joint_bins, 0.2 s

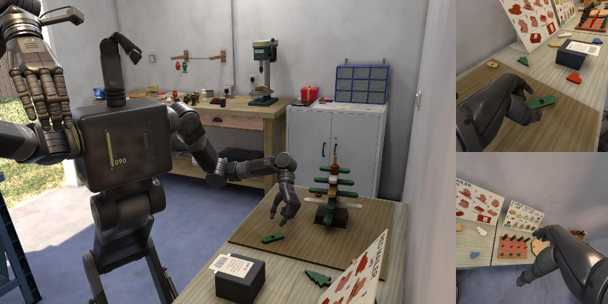R joints 123 45 -66 86 -95 111 -140, 438 -262 603, 0 0 -100, 100 0 0, 96, tips 15 -12 123, 21 106 124, 4 106 125, -13 107 122, -28 104 102. L joints -14 30 41 102 76 -89 -21, 296 421 76, -9 -49 -87, -99 17 0, 27, tips 16 -18 124, 15 -76 125, 6 -43 74, -10 -40 66, -22 -40 59. Torso joints 357. Base. Camera 1117 -381 739, -77 55 -33, 60 80 -4

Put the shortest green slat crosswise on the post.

128 128 128 128 128 128 128 255 128 128 128 128 128 128 128 128 128 128 128 128 128 128 128 131 123 116 124 124 134 120 71 128 128 128 128 128 128 128 128 128 128 128 128 128 128 128 128 128 128 128
